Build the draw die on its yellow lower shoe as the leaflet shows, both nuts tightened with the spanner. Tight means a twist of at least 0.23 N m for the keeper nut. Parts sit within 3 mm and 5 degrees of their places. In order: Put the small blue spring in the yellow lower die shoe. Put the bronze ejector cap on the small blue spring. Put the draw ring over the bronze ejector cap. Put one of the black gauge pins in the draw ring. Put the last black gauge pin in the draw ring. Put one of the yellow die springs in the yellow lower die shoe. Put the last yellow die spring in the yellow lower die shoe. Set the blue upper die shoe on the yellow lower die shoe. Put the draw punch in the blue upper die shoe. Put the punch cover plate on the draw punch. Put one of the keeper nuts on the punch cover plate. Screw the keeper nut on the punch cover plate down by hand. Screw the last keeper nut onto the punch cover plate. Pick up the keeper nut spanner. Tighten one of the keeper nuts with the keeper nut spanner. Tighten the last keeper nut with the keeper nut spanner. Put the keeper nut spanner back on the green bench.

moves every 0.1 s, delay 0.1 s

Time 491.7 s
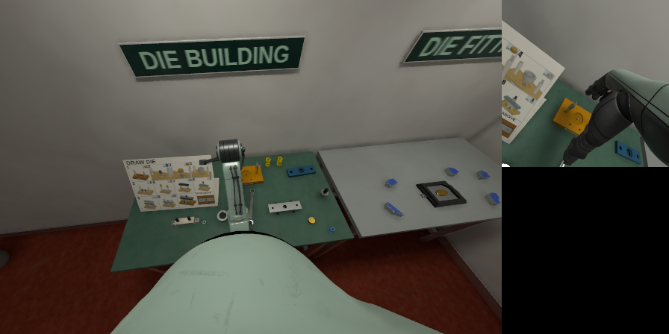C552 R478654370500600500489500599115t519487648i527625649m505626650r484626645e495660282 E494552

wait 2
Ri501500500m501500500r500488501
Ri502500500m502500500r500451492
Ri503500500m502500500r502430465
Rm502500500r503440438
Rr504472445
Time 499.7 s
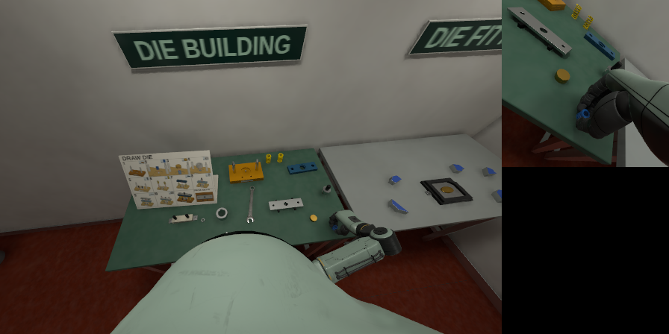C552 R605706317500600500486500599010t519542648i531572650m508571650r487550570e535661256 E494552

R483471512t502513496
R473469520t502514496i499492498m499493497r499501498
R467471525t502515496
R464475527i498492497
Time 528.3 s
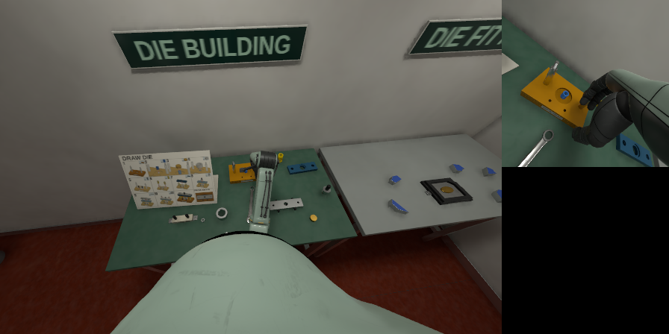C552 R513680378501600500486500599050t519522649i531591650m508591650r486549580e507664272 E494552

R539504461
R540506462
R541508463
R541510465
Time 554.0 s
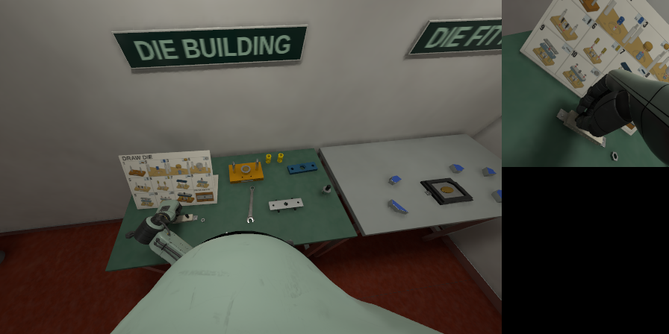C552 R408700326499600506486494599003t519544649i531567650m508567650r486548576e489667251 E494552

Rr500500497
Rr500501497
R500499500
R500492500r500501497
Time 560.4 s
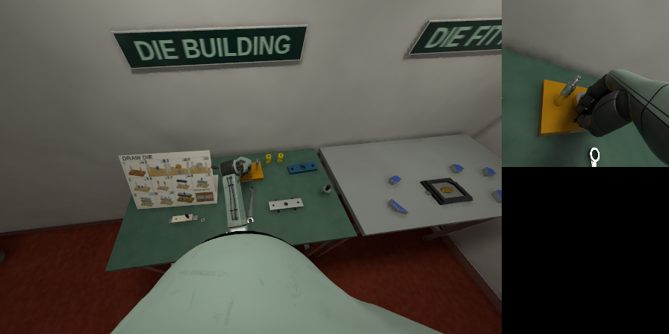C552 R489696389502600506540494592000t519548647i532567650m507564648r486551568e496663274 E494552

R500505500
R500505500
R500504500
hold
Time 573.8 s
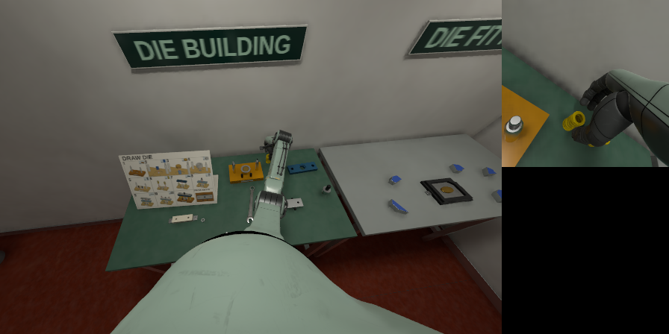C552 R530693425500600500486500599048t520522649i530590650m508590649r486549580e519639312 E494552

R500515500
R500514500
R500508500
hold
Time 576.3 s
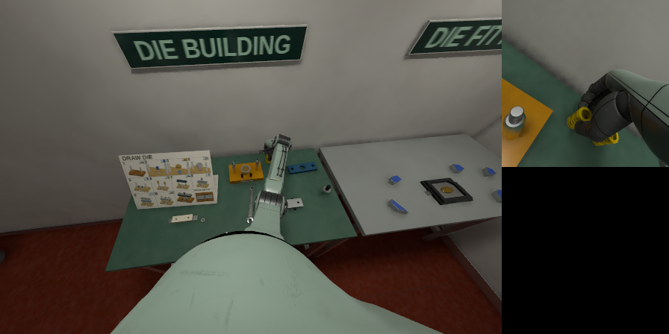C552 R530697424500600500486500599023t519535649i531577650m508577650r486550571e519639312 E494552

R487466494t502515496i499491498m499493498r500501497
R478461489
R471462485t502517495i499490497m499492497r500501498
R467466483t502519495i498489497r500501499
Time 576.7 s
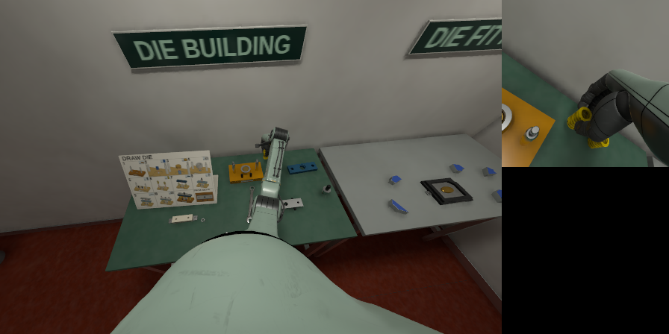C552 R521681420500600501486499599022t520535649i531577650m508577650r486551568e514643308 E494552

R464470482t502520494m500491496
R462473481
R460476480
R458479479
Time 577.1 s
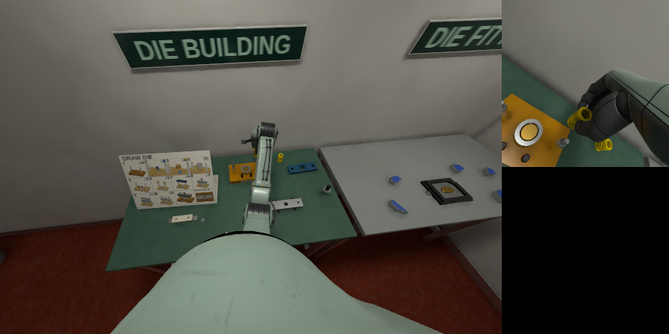C552 R507670413501600501486499599022t520535649i531577650m508576650r486551567e509647305 E494552

R457482479499500500500
R457485479
R457491478
R460498479
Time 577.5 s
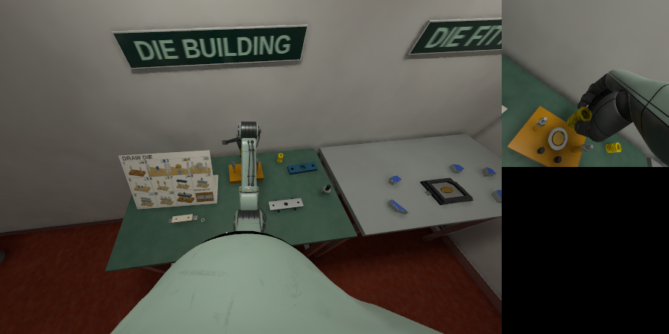C552 R486663402501600501486499599022t520535649i531577650m508576650r486551567e499651299 E494552

R471507485
R483512492
R493509497
hold
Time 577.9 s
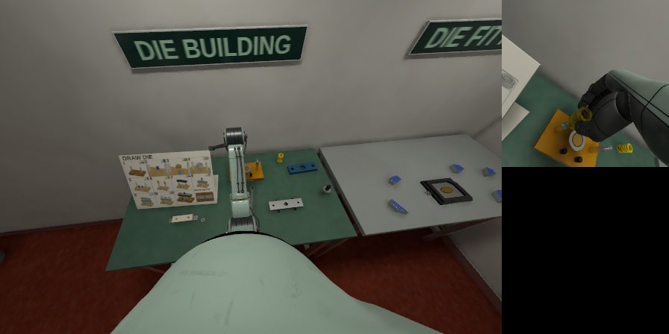C552 R478666398501600500486500599022t520535649i531577650m508576650r486551567e495653295 E494552

R500500500
hold
hold
R501499500499500502500
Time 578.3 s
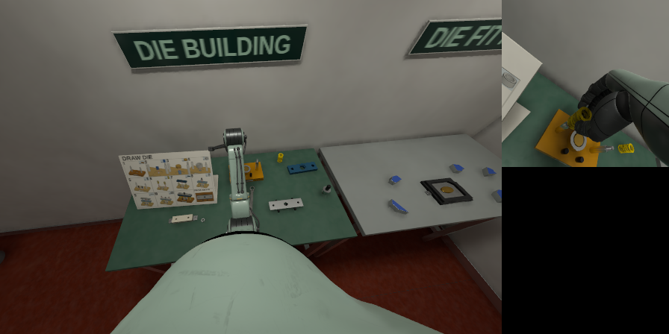C552 R477667398500600500486500599022t520535649i531577650m508576650r486551567e495653295 E494552

R501501500498500503500
R501506500499500503500
R500511499
R500515499
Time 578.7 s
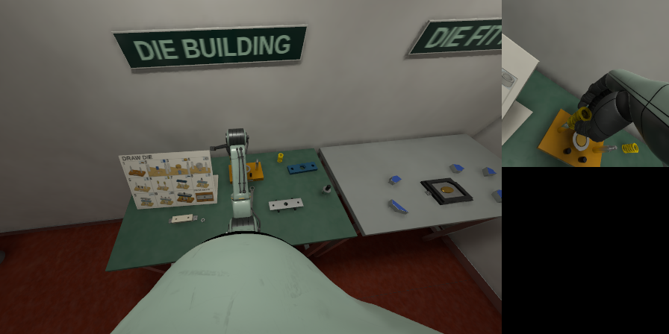C552 R477669397497600498486501599022t520535649i531577650m508576650r486551567e496653295 E494552

R500518500
R500521500
R500524500t503520494i498488496m500492497
R500528499
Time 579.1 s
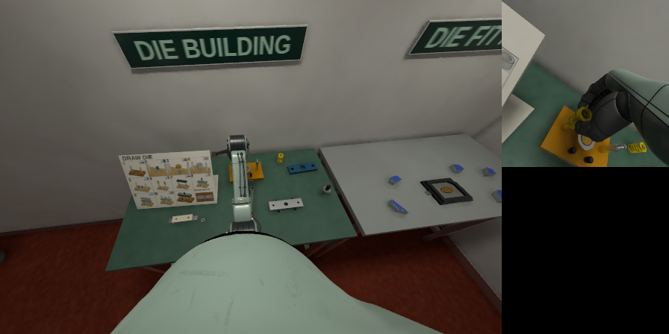C552 R478677398497600498486501599022t520535649i531577650m508576649r486551567e496655292 E494552

R500528499500500500500
R500523499
R500518499
R500513500
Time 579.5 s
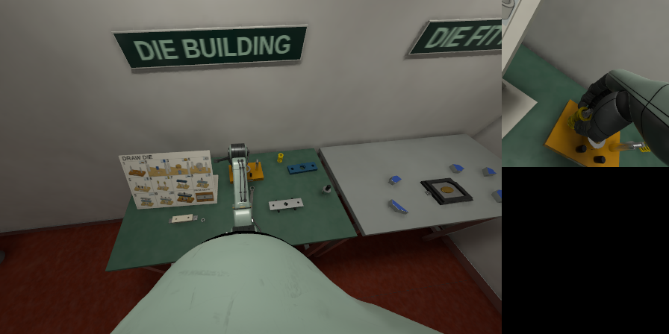C552 R478689397497600498486501599022t520535649i531577650m508576649r486551567e497658288 E494552

R500510500
R500505499
hold
hold
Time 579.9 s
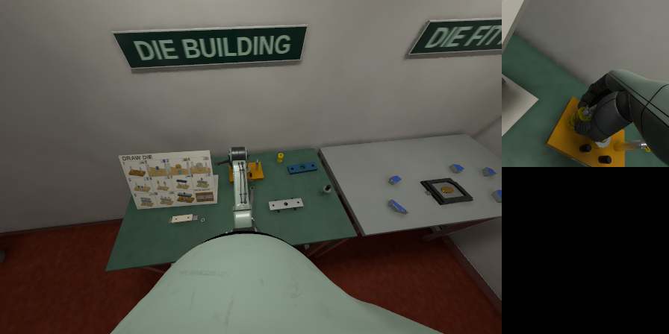C552 R478692397497600498486501599022t520535649i531577650m508576649r486551567e497658287 E494552

Rt501514496i499492497m500495498
Rt500504499i500498499m500498499
Rt500499500i500501500m500501500
R500500500
Rt500499500i500501500m500501500
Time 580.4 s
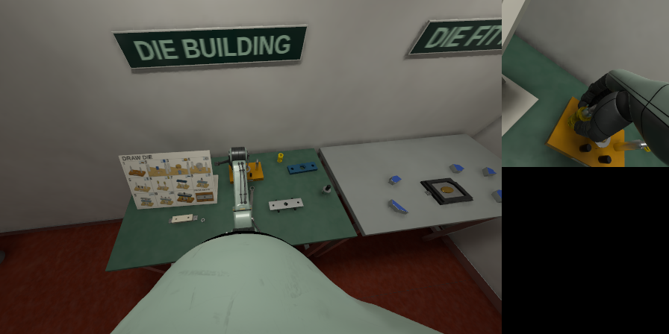C552 R478692397497600498486501599025t520534649i531578650m508578650r486551567e497658287 E494552

hold
Rt500497500i500503500m500503500
hold
hold
Rr500498505
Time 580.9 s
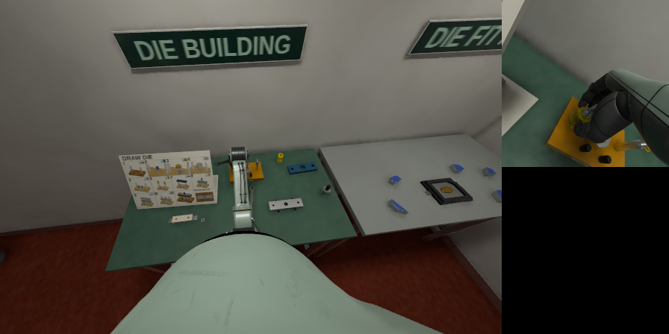C552 R478692398497600498486501599031t520531649i531581650m508581650r486551567e497658287 E494552

R500497500t500501500r500499506
R500488500i500499500r500500508
R500478500r500499507
R500471500
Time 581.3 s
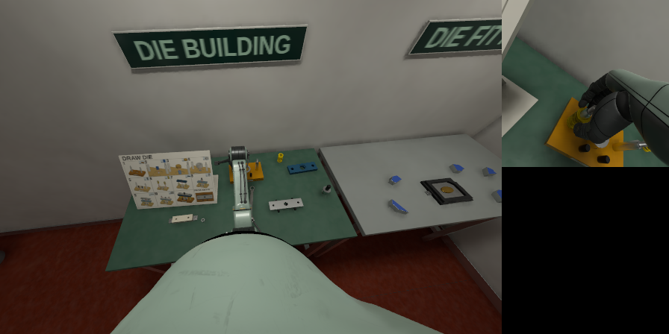C552 R478689398497600498486501599031t520531649i531581650m508581650r486550574e497657288 E494552

R501466500t500498500i500501500m500502500r500498504
R504464501t500495500i500505500m500505500
R510465504t500491500i500509500m500508500
R524473510t500493500
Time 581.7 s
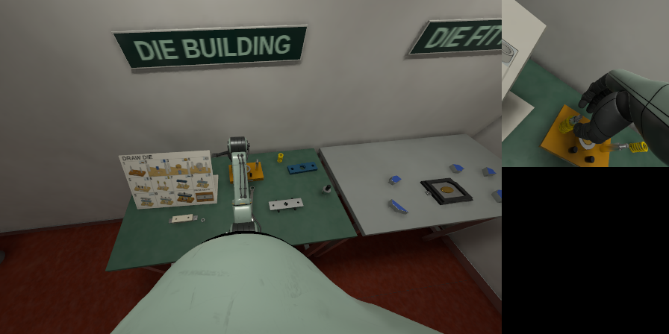C552 R478675398497600499486501599034t520529649i531582650m508583650r486548579e497655292 E494552

R537482515
R545492518500500499500
R547500519
R547505518
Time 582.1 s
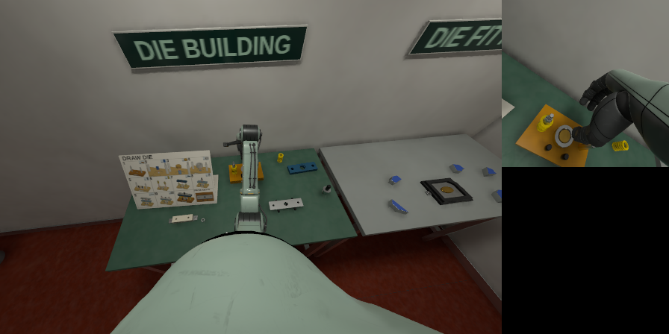C552 R495667405498600499486501599048t520523649i531590650m508589650r486548580e504649301 E494552

R546508518
R545511518501500499500
R545513518
R545516518
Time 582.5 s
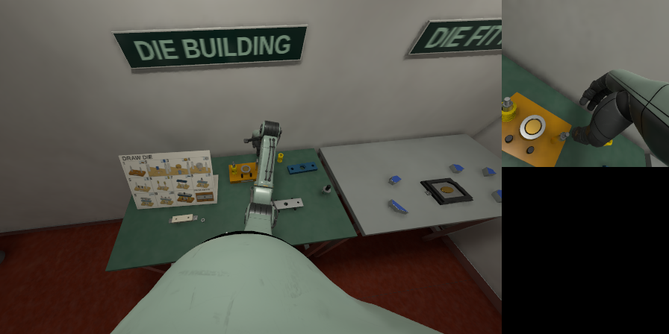C552 R513670412498600498485501599048t520523649i531590650m508589650r486548580e512646306 E494552

R544517518501501499500
R543519517
R541521516502500498500
R539524515
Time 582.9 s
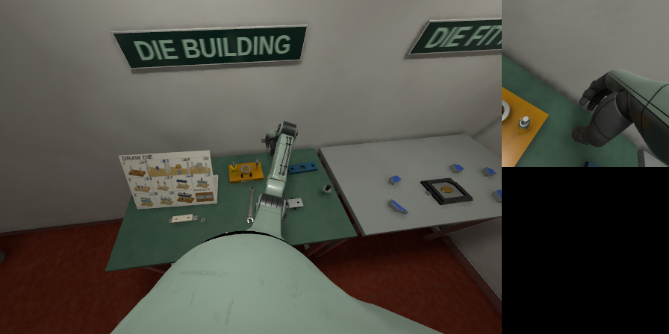C552 R535679421499600498486501599048t520523649i531590650m508589650r486548580e523638312 E494552

R535526514
R524525510
R514522506
R506512502
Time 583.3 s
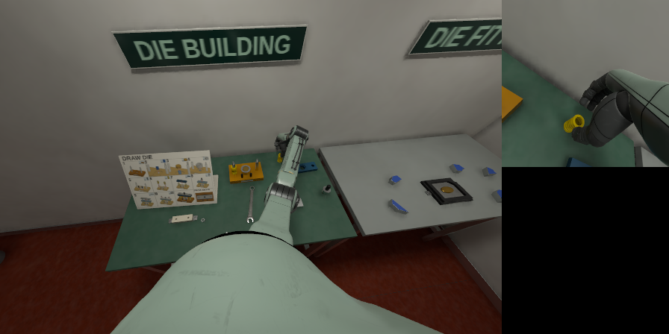C552 R548690426499600499485501599048t520523649i531590650m508590650r486548580e529630317 E494552

R501504500
hold
R499500500
hold
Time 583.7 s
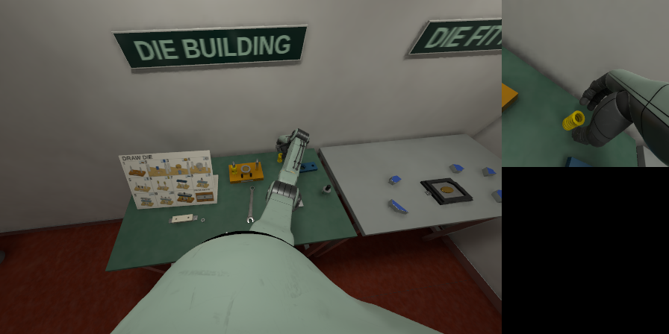C552 R550692426500600500486500599048t520523649i531590650m508590650r486548580e529631317 E494552

hold
R499507501
R500513501
R500515500
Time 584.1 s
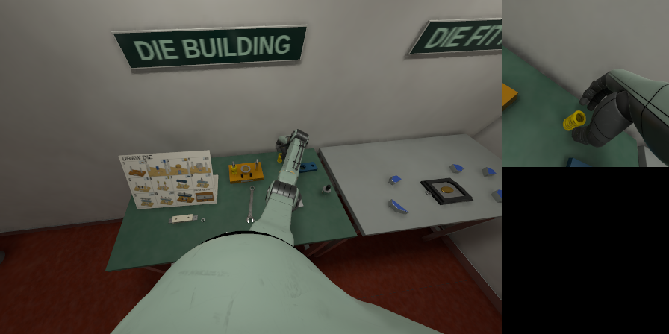C552 R550695427500600500486500599048t520523649i531590650m508590650r486548580e529630317 E494552

R500513501
R500508500
R500502500
hold
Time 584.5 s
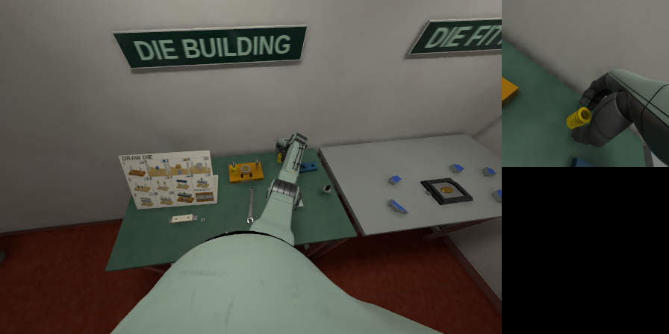C552 R550699427500600500486500599048t520523649i531590650m508590650r486548580e529629318 E494552

Rt500504500i500497500m500498500
Rt500507500i500494500m500495500
Ri500494500
Rt500505500i500494500m500495500
Rt500504500i500494500m500495500
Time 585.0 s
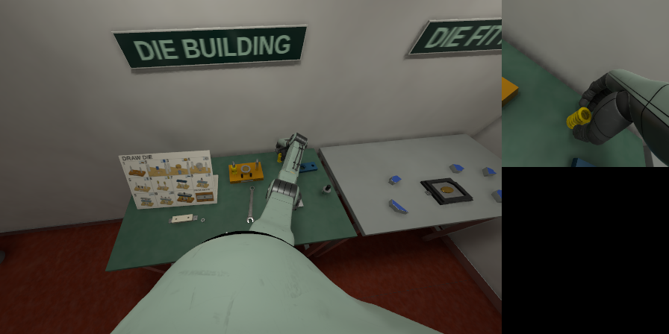C552 R550699427500600500486500599036t520529649i531584650m508585650r486548580e529629318 E494552

Rt500504500i500494500m500495500
Rt500505500i500494500m500495500
Rt500505500i500493500m500495500
Rt499500500i500498500m500495500
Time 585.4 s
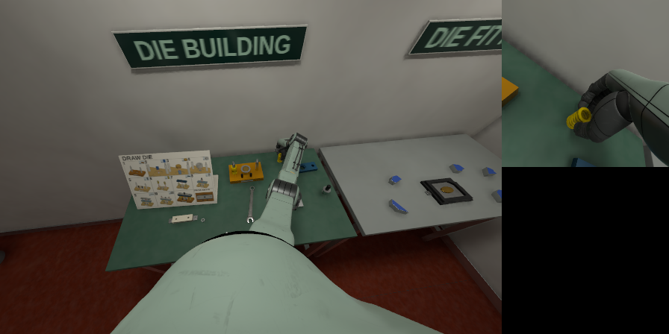C552 R550699427500600500486500599026t520533649i531578651m508579650r486548580e529629318 E494552

Ri499499499m500495500
Rt500506498i499495498m500499499
Rt501515497i499491498m500497498r500501497
Rt502518496i499490498m500496498r500500496
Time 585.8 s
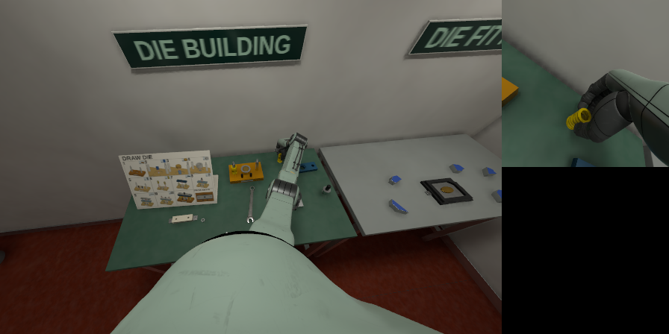C552 R550699427500600500486500599024t519533649i531576650m508576650r486548580e529629318 E494552

Rm500495498
Rm500494498r500500497
Rr500500497
Rr500500497
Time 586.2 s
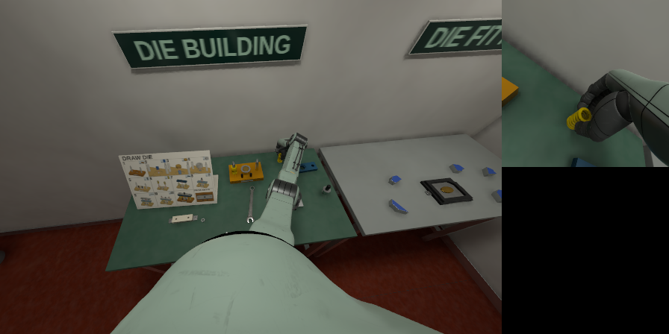C552 R550699427500600500486500599022t519534649i532576651m508576650r486549575e529629318 E494552

R499499500r500501497
R497491498r500501497
R494481496
R488475493t503515496r500501497
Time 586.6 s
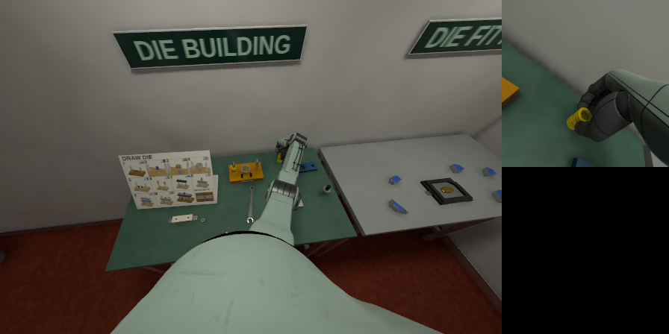C552 R549696426500600500486500599022t519534649i532576651m508576650r486549571e528632316 E494552

R482473489t503517495i498490497m499493497
R477471486t503520494i498488496m499492496r500501498
R472469484t503521494r500502498
R470468482m500492497
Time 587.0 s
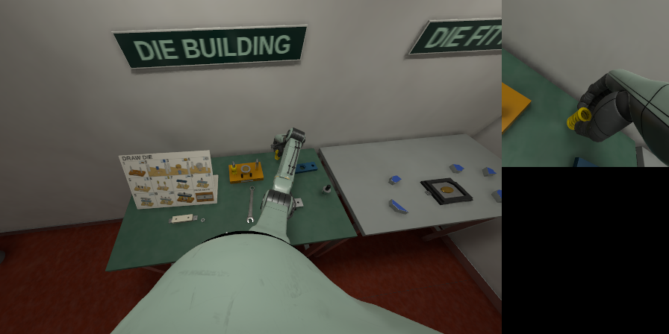C552 R540684421500600501486499599022t519535649i532576651m508576649r486551568e522640309 E494552

R468468480
R467470480
R465472480
R465475479
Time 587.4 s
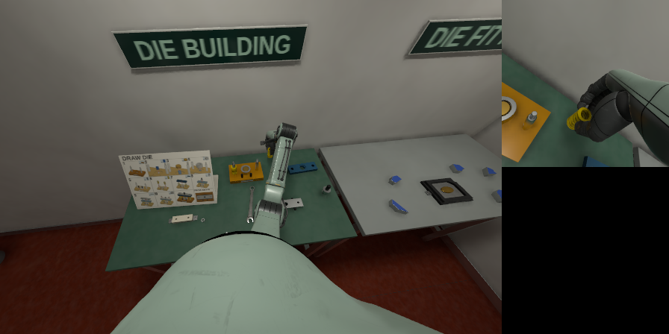C552 R526670412500600501486499599022t519535649i532576650m508576649r486552567e516646304 E494552

R465481479
R470491482
R480502489
R490508495
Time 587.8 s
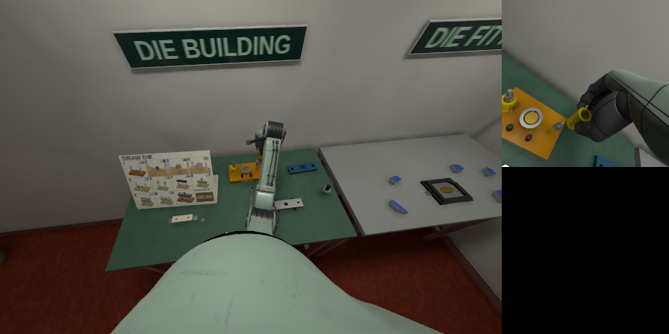C552 R513664404500600501486499599022t519535649i532576650m508576649r486552567e510650300 E494552

hold
hold
hold
R500500499
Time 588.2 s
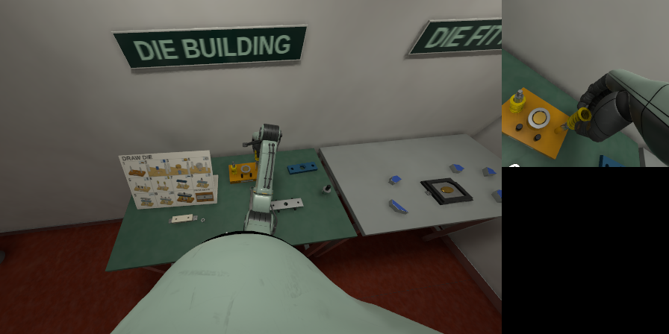C552 R511666403500600500486500599022t519535649i532576650m508576649r486552567e510650299 E494552

R500500499500500501500
R500501499501500503500
R501504499501500503500
R501509498
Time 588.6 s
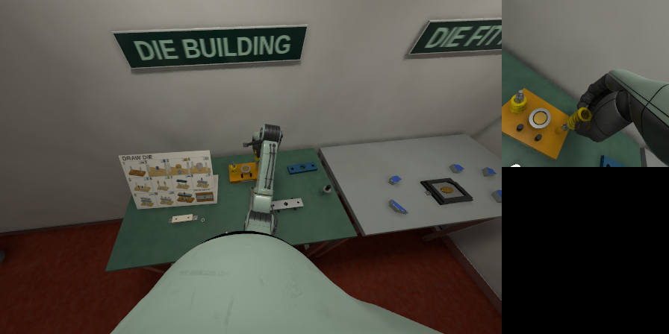C552 R511667403497600501486499599022t519535649i532576650m508576649r486552567e510651298 E494552

R500514499
R500516500
R500519500t504521494i497487496
R500522500
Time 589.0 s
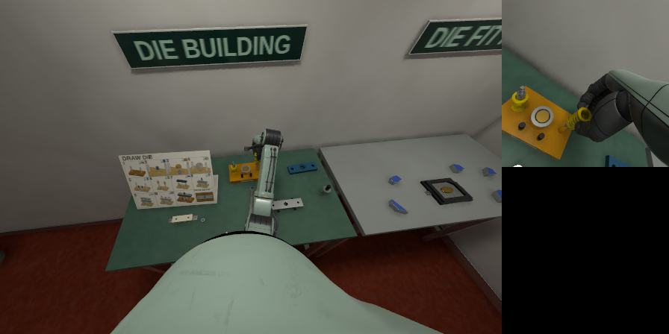C552 R511673403497600501486499599022t519535649i532576650m508576649r486552567e510653296 E494552

R500525499
R500528499
R500527500
R500520500
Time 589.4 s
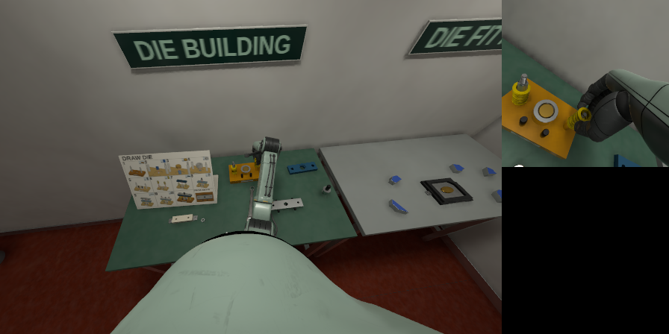C552 R511685402497600501486499599022t520535649i531576651m508576649r486552567e509655292 E494552

R500514499
R500512499
R500509499
hold
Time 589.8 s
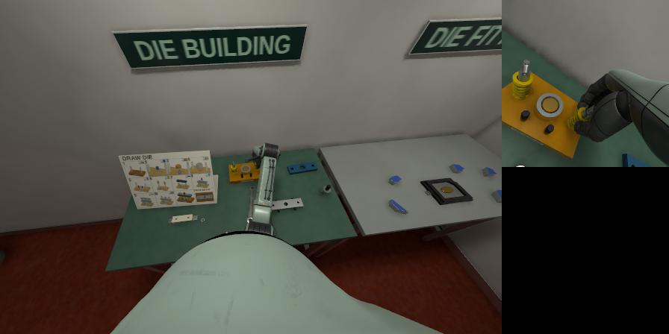C552 R511691402497600501486499599022t520535649i531576651m508576649r486552567e509656290 E494552

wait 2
R500500500t502512497i499493498m500496499
Rt500501500i500499500m500499500
Rt500499500i500501500m500501500
hold
Rt500499500i500501500m500501500
